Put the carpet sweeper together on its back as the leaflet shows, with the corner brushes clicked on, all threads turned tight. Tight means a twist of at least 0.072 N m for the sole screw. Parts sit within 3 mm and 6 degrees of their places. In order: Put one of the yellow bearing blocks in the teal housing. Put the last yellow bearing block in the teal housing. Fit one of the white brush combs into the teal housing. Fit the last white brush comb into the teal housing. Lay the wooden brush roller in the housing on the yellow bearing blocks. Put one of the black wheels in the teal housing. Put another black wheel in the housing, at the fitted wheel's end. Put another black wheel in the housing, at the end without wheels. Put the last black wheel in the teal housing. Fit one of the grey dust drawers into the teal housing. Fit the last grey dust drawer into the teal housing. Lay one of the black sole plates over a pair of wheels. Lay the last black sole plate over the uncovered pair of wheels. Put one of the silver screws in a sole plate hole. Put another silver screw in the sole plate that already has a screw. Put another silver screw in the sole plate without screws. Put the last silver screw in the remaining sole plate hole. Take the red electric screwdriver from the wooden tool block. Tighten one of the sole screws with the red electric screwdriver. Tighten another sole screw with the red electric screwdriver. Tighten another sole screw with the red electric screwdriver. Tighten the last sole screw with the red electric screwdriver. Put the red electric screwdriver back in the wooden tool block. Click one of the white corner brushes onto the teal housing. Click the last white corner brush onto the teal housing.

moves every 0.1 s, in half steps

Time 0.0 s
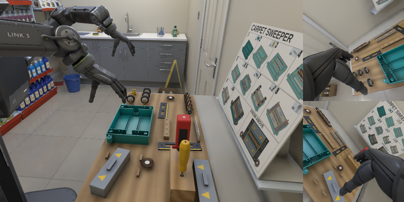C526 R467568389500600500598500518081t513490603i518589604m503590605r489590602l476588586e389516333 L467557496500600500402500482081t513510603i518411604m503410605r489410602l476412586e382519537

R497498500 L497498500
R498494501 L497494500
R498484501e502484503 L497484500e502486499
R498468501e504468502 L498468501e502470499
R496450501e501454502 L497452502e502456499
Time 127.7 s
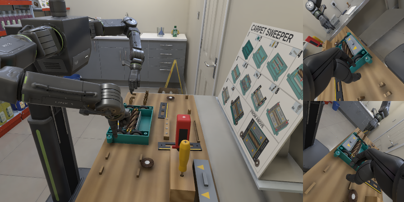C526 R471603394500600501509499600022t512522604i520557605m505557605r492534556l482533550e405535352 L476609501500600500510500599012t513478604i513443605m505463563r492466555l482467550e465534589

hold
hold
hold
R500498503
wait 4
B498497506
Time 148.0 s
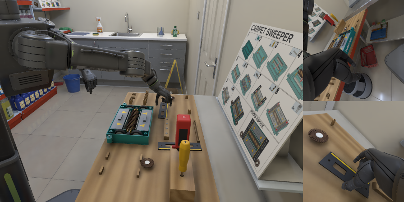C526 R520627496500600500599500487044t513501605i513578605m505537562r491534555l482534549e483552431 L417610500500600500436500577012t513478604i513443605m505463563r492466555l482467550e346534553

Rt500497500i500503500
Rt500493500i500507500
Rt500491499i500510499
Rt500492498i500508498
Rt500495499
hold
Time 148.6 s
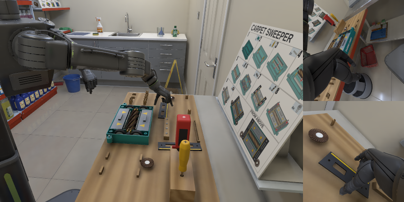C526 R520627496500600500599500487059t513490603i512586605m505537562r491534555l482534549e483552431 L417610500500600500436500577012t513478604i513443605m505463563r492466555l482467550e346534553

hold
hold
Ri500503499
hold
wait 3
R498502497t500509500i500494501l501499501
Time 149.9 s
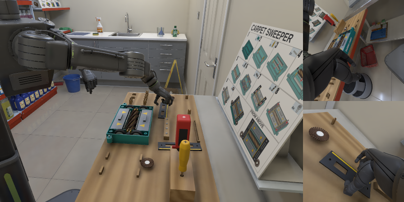C526 R520629496500600500599500487037t513505596i512573596m505537562r491534556l482533550e482553431 L417610500500600500436500577012t513478604i513443605m505463563r492466555l482467550e346534553

R498504497t500506497i500497501m500500499r500500499l500500499
R498506497t500501500i500498500m500499500r500499500
R499518498t500503500i501495498m500500499r500500499
R499530498t500505500i501493498m500500497r500500497l500500498
R499534498t500507500i501493499m500500497l501500498
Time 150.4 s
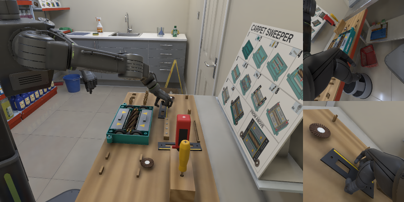C526 R520633496500600500599500487028t513511595i513567596m505537560r491534553l482533549e481555432 L417610500500600500436500577012t513478604i513443605m505463563r492466555l482467550e346534553

R499526498t500505499i500495499m500500497
R498514497t500494500i499507500m500500503r500500503l500500502
R498510497t500493499i499507499r500500502l500500502
Rt501493499i499508499
Rr500500501l500500501
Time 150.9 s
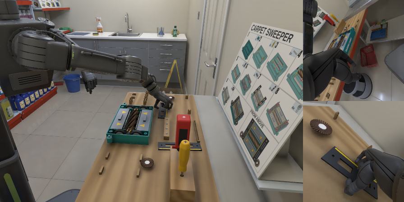C526 R520635496500600500599500487034t513507593i512571594m505537562r492534555l482533550e480557433 L417610500500600500436500577012t513478604i513443605m505463563r492466555l482467550e346534553

Rt502497500i500505500
Rt500501498i500499497
R498504497t500506498i500495498
R499504498i501493498
Rt500506499i501494500
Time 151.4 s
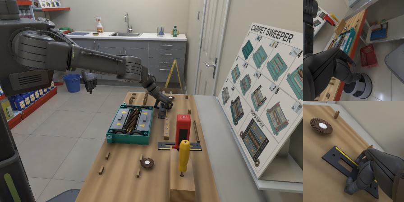C526 R520636496500600500599500487029t513511591i513568591m505537562r492534556l482533550e480558433 L417610500500600500436500577012t513478604i513443605m505463563r492466555l482467550e346534553

Ri501495500
Rt500504500i500498500
Rt500505499i500496499m500500498r500500498l500500498
Rt500506499m500500497
Rr500500498l501500498
R499496496i501495499m500500498r500501498l501501498
R499492496
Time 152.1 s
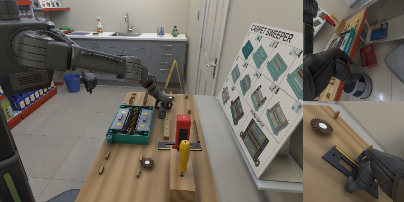C526 R520636496500600500599500487026t513513590i513567591m505537559r492534553l482533547e480558433 L417610500500600500436500577012t513478604i513443605m505463563r492466555l482467550e346534553

R500488497
R499484498
R499478498
R498476497t501506499i500494499m500500498r500500498l500500499
R499472496
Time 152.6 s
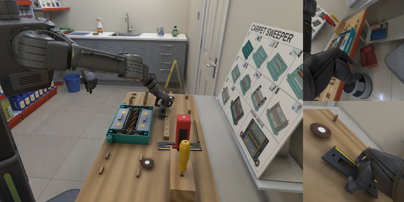C526 R520632496500600500599500487026t513513591i513567591m505537558r492534551l482534546e481556432 L417610500500600500436500577012t513478604i513443605m505463563r492466555l482467550e346534553

R499466496t501507499i501492499m500500498l500500498e509476496
R494450492500496500500t500508498i501491498m500500498r500501498
R490436483500490500500e529446468
R479434463500478500500t500510498i501490497l500501499e539434448
R468442444500466500500t500511498i501489497m500501498r500501499e543436426
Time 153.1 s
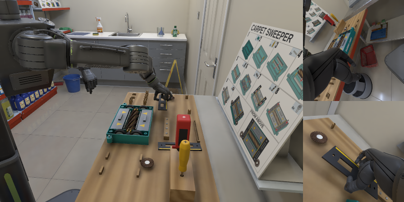C526 R518621493501600500600499496026t513513591i513567592m505537555r492535549l482534544e486546426 L417610500500600499436500577012t513478604i513443605m505463563r492466555l482467550e346534553

R459460431498460501500e538448412
R455476426498456501500t501512497i502488496r500500498l500501499e530464408
R454486425500456503500
R454492427500454503500
R454494427500454503500
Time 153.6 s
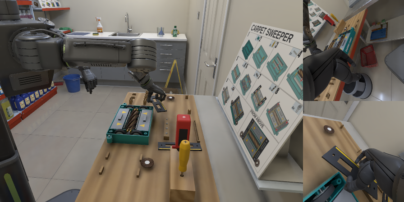C526 R508616477501600500596499529026t514513591i513567592m505538554r492535547l482535543e493538405 L417610500500600500436500577012t513478604i513443605m505463563r492466555l482467550e346534553

R454496427498454501500
R455496426498456501500
R455496426498456501500
R455494429498456501500
R455494429501454502500
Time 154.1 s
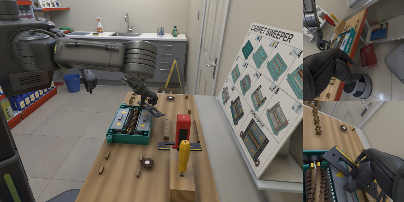C526 R498615462501600500581500559026t514513591i513567592m505538554r492535547l482535543e493536384 L417609500500600500436500577012t513478604i513443605m505463563r492466555l482467550e346534553

R455494429501454502500
R454496427501454502500e469504397
R455494429498454501500e463508399
R455496429498456501500e457510401
R455496429500456500500e450508405
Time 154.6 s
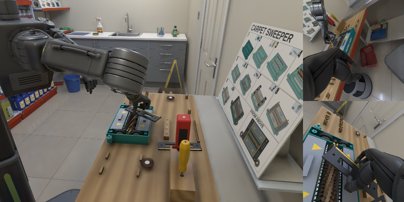C526 R488614447500600500556500583026t514513591i513567592m505538554r492535547l482535543e485537361 L417610500500600500436500577012t513478604i513443605m505463563r492466555l482467550e346534553

R455496429500454500500t499512497m500500499r499501500l500500499e445504409
R456496428500454500500e440502412
R455496429498454501500
R455500429500456500500
R457506435501458502500
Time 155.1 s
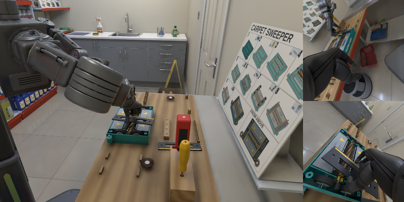C526 R479613431501600500525500597026t513513591i513567592m505538553r491536547l481535542e472538342 L417609500500600500436500577012t513478604i513443605m505463563r492466555l482467550e346534553

R465518447501466502500
R474526460500474500500
R485522476
hold
R496502498498498501500
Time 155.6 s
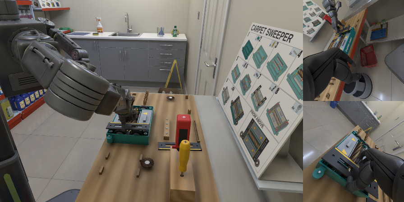C526 R475617425501600500510500599026t513513591i513567592m505538553r491536547l481535542e465538336 L417610500500600500436500577012t513478604i513443605m505463563r492466555l482467550e347534553

R497500500
hold
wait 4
R497498502
hold
hold
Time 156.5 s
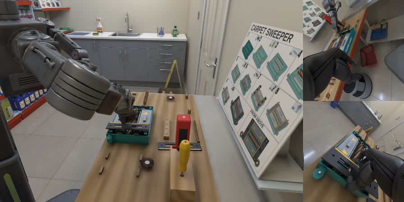C526 R475617425500600500510500600026t513513591i513567592m505538553r491536547l481535542e466538337 L417609500500600500436500577012t513478604i513443605m505463563r492466555l482467550e347534553

hold
R498508497501500502500
R498518497502502503500
R498526497502502503500
R497526500
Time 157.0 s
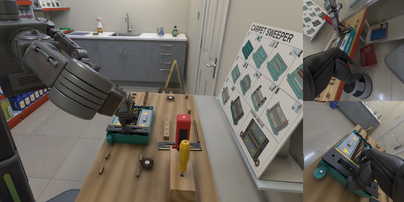C526 R474621425498600501511499599026t513513591i513567592m505538553r491536547l481535542e467538338 L417609500500600500436500577012t513478604i513443605m505463563r492466555l482467550e347534553

R497522500
R497518500
hold
R497504500
hold
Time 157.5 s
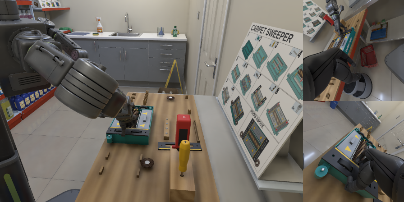C526 R474624425498600501511499599026t513513591i513567592m505538553r491536547l481535542e469539340 L417609500500600500436500577012t513478604i513443605m505463563r492466555l482467550e347534553

hold
Rt500509498i501490497
Rt500503499i500497499
Rt500499500i500501500
Rt499499500i500502500
Rt499498500i500503500
Rt500497501i500503501
Rt500495504i500505504m500500501r500499501l500500501
Rt500495503m500499505r500500503l501498502
Ri499505504m500498506r500499504l500499503
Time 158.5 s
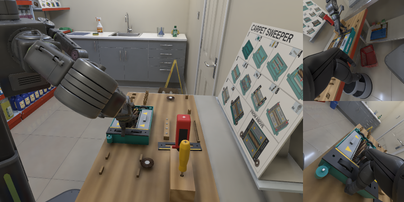C526 R474624425498600501511499599033t512508594i514571594m505537554r491536548l481535543e469539339 L417609500500600500436500577012t513478604i513443605m505463563r492466555l482467550e347534553

Rm500499506l501498505
R502500499m500500505r501498504
R502484499i498504501r500499504l500500503
R503462500r500499503l500500501
R505432507i499502500l500500501
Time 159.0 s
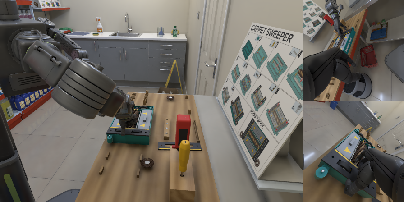C526 R474621425498600501511499599037t512506594i512575597m505536562r491534554l482533549e467538338 L417610500500600500436500577012t513478604i513443605m505463563r492466555l482467550e347534553

R509412516i500498499r500500501
R519408538500498500500l501500501
R532420563i501498499
R547448584499496498500
R554472594
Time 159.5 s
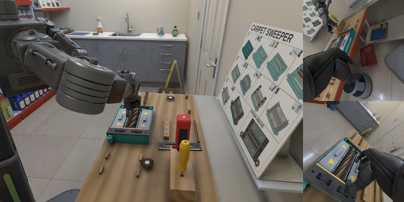C526 R480604434499600500509500600036t512506594i513573595m505537562r491534555l482533550e471537341 L417609500500600500436500577012t513478604i513443605m505463563r492466555l482467550e347534553

R553488592500498497500
R546494583
R534496562
R522498541500500497500
R511498522
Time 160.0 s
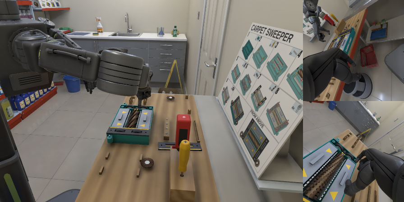C526 R490603451499600500508500600036t512506594i513573595m505537562r491534555l482533550e483536357 L417610500500600500436500577012t513478604i513443605m505463563r492466555l482467550e346534553

hold
hold
R499500498
hold
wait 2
B500500498
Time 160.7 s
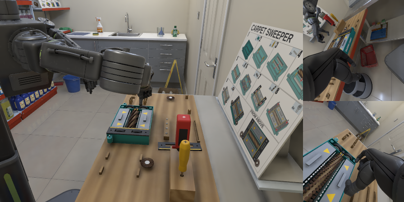C526 R491603452500600500508500600036t512506594i513573595m505537562r491534555l482533550e484536358 L417609500500600500436500577012t513478604i513443605m505463563r492466555l482467550e346534553

B501499490
B502497478
B502495467
B503494457
B504493447
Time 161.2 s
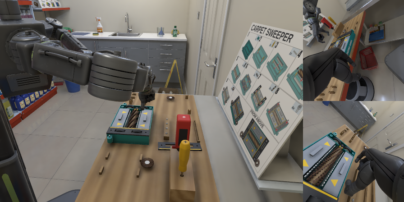C526 R495603440500600500518500598036t512506594i513573595m505537562r491534555l482533550e479536347 L426610494500600500443500582012t513478604i513443605m505463563r492466555l482467550e360534554

B504492439
B505491432
B505491427
B505490423
B505489421
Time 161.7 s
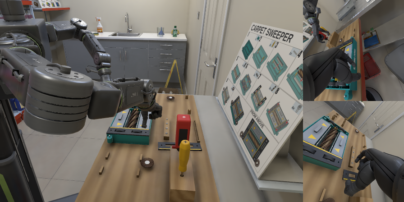C526 R499603405500600500542500591036t512506594i513573595m505537562r491534555l482533550e460536319 L447610475500600500466500594012t513478604i513443605m505463563r492466555l482467550e399534550

B506489421
B506490423
B505490426
B504491431
B504492437
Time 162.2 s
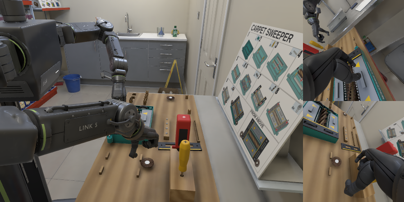C526 R494603366500600500566500575036t512506594i513573595m505537562r491534555l482533550e432536295 L463610449499600500494500600012t513478604i513443605m505463563r492466555l482467550e438534534

B504493445
B504494454
B503495465
B502497475
B501498487
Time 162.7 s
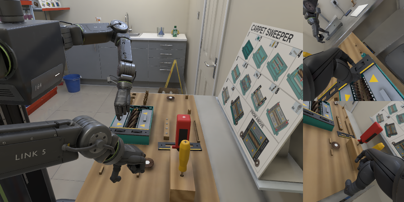C526 R486603346500600500577500564036t512506594i513573595m505537562r491534555l482533550e414536286 L469610432499600500510500599012t513478604i513443605m505463563r492466555l482467550e458534520

hold
hold
hold
hold
hold
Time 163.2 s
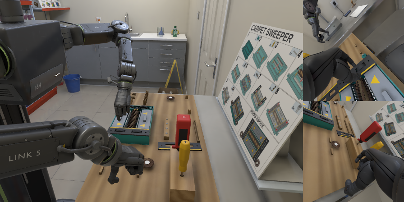C526 R486603345500600500577500563036t512506594i513573595m505537562r491534555l482533550e413536285 L469609432500600500511500599012t513478604i513443605m505463563r492466555l482467550e459534520

hold
hold
Lt500503501i500496501
Lt499513502i499485502
Lt500524501i500474500
Lt500528498i500473497
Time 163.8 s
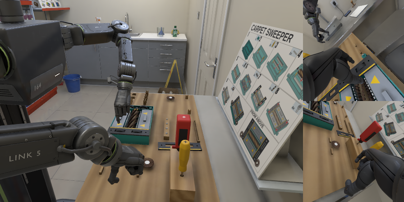C526 R486603345500600500577500563036t512506594i513573595m505537562r491534555l482533550e413536285 L469610432500600500511500599038t512494606i512424607m505463563r492466555l482467550e459534520

Lt501521497
Lt500512497
hold
hold
hold
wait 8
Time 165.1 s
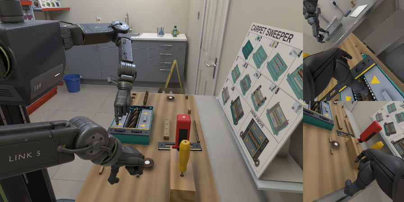C526 R486603345500600500577500563036t512506594i513573595m505537562r491534555l482533550e413536285 L469609431500600500511500599061t513511603i512411604m505463563r492466555l482467550e459534520

L518504495t500493502i500506502
L541512488500498500500t500490499i500512496
L572522481t500486494i500516490
L595528475500496500500t500488492i500510493
L610532469499496498500t500492498i500502501m500500498r500500499l500500499
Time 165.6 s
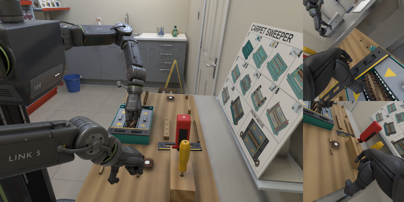C526 R486603345500600500578500563036t512506594i513573595m505537562r491534555l482533550e413536285 L483614428499600500509500600037t513495598i512428597m505463563r492466555l482467550e464536514

L617534468499494498500t500500498i500500498m500500499r500500501l500500501e547532435
L619534467t500500497i501499499
L619534467500494497500t500498497i501503498r499500500l500500499
L619534467499494496500t500495499i500504500m500500497r500500497l501500498
L619534467499494496500t500500498i500499499m500500501r500501500l501500500
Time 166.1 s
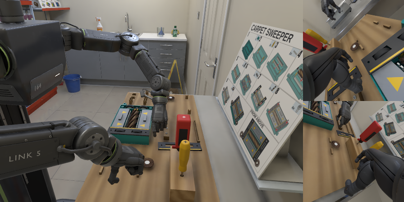C526 R486603345500600500578500563036t512506594i513573595m505537562r491534555l482533550e413536285 L509622420499600500506500600032t513491596i513430597m505463560r492466554l482467549e473546499

L614532471499494496500t500500501i500501499m500500501r500501500l501500500e530548408
L602530472t500498500i500502499m500500498r500500498l500499499e523542405
L578522479500496497500t500502500i500499500m500500501r500500501l500500501
L551514486t500498499i500501500m500501500r500499500l499500500
L525506494t500498499i500502500m500500498r500499498l500500498
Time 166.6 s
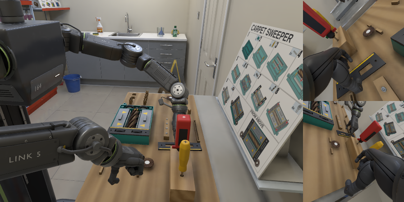C526 R486603345500600500577500563036t512506594i513573595m505537562r491534555l482533550e413536285 L528627414499600500503500600032t513491596i513430597m505464561r492466554l482467549e477555481

Lm500500497r500500497l501500498
L501500502i500502499r500500498l501499498
L500500503t500503500i500496500m500500503r500500503l500500502
Lt500500499i500499499m500500502r500500502l500500501
Lt500499499i500501499m500500499r500500499l500500499
L497500502
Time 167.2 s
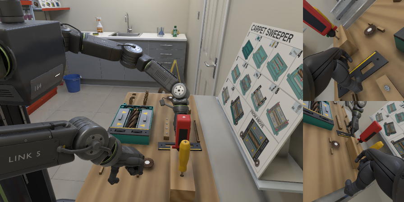C526 R486603345500600500577500563036t512506594i513573595m505537562r491534555l482533550e413536285 L529627414500600500503500600030t513490595i513431595m505463560r492466553l482467548e478555479

L498510504t500504500i500496500m500500502r500500502l500500502
L498524504499498498500t500504499i500496499r500500502
L498534504l500501502
L500536503r500500501l500500501
L498530501
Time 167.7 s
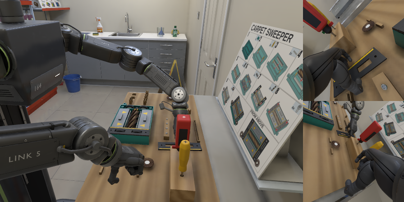C526 R486603345500600500577500563036t512506594i513573595m505537562r491534555l482533550e413536285 L529633415500600500502500600035t513493594i513428594m505464562r492466554l482467550e477559477

L498520501
L497512502
L497504502
hold
hold
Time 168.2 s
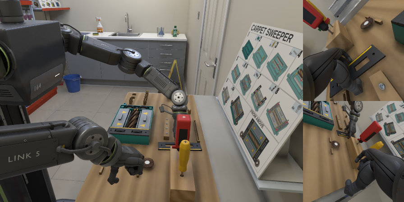C526 R486603345500600500577500563036t512506594i513573595m505537562r491534555l482533550e413536285 L529635415501600500502500600035t513493593i513428594m505464562r492466555l482467550e476561476

L497504502t501497498i500503498
L497506502t500494497i500505497
Li500505498
Lt500496499i500504499
Lt500499500i500501500
Lt501495499i501505499m500500499l500500499
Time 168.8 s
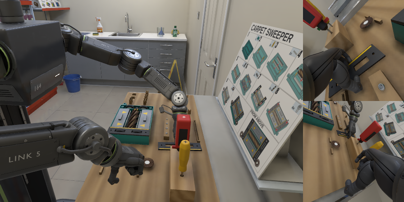C526 R486603345500600500577500563036t512506594i513573595m505537562r491534555l482533550e413536285 L529636415501600500502500600027t513487590i513432591m505463562r492466555l482467550e476561475

Lm500500498r500500498l500500498
Lm500500497
L498496501t500496500r500500498l501500498
L498492501m500500498r500499498
L497486502
L498482504
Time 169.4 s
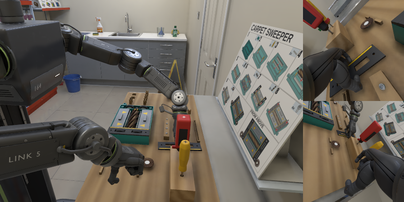C526 R486603345500600500577500563036t512506594i513573595m505537562r491534555l482533550e413536285 L529635415501600500502500600026t513487591i513433591m505463558r492465552l483467547e476561476

L497478502
L497476502t500494499i500506499m500500499r500500499l500499499
L497472502
L498466504t501493499i501507499m500500498r499500498l500499498e506476508
L496448505e507464517
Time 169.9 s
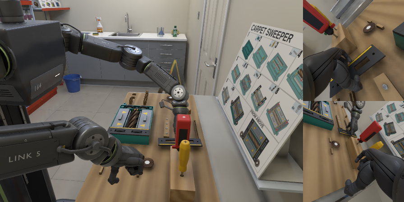C526 R486603345500600500577500563036t512506594i513573595m505537562r491534555l482533550e413536285 L529629415501600500502500600026t513487591i513433591m505463557r492465550l482466546e477557479

L489432513t501491498i501509498m500500498e506454533
L474418533500502500500e495446565
L456418556t500490497i501510497m500499498r500499498l500500499e484442588
L439438580e470454602
L428462595500504503500t500488497i502512497m500499498l500499498e453464610
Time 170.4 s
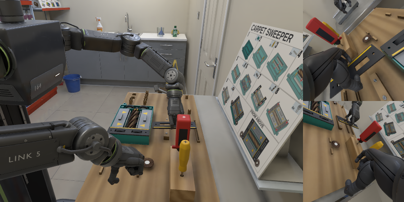C526 R486603345500600500577500563036t512506594i513573595m505537562r491534555l482533550e413536285 L521614425502600500503500600026t514486591i513433591m505462554r491465548l482466544e475545494

L419484604500504503500e443478606
L417494605500504503500
L417498605500504503500
L419500607500504503500
L419500607500504503500
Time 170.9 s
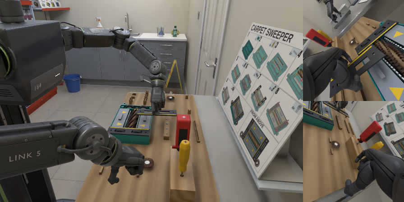C526 R486603345500600500577500563036t512506594i513573595m505537562r491534555l482533550e413536285 L504612448501600499505500600026t514486591i513433592m505462553r491464548l482465543e460541518

L419500607501504502500
L417502605501504502500e406490569
L417502605501504502500e402488562
L419506604e407486551
L424512598500504503500
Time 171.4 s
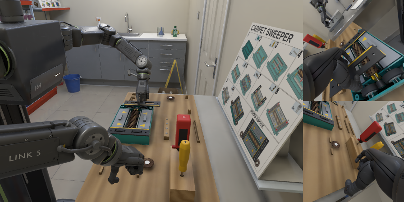C526 R486603345500600500577500563036t512506594i513573595m505537562r491534555l482533550e413536285 L487613471501600500508500600026t514486591i513433592m505462553r491464548l482465543e439539533

L439524577
L457530553
L476524529501502502500
L489512513
hold
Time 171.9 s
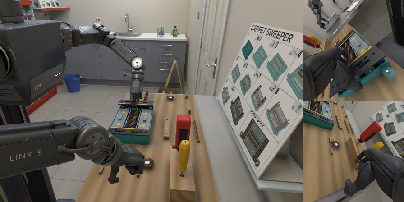C526 R486603345500600500577500563036t512506594i513573595m505537562r491534555l482533550e413536285 L480618481500600499509501600026t514486591i513433592m505462553r491464548l482465543e429539537

hold
hold
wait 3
L500498497
hold
hold
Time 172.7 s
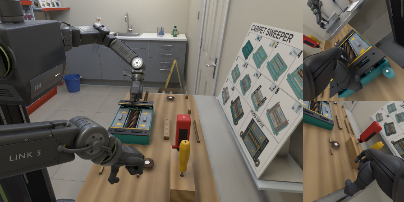C526 R486603345500600500577500563036t512506594i513573595m505537562r491534555l482533550e413536285 L480618480500600500509500600026t514486591i513433592m505462553r491464548l482465543e429539537

hold
L498508501
L500518503
L500524503
L498524501
L497522500
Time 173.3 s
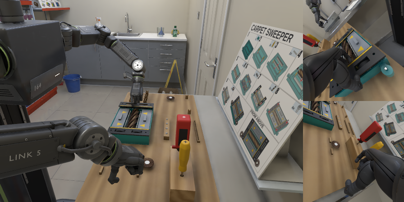C526 R486603345500600500577500563036t512506594i513573595m505537562r491534555l482533550e413536285 L480621481500600500509500600026t514486591i513433592m505462553r491464548l482465543e431540536

L497518500
hold
hold
hold
hold
Lt500494499i501506499
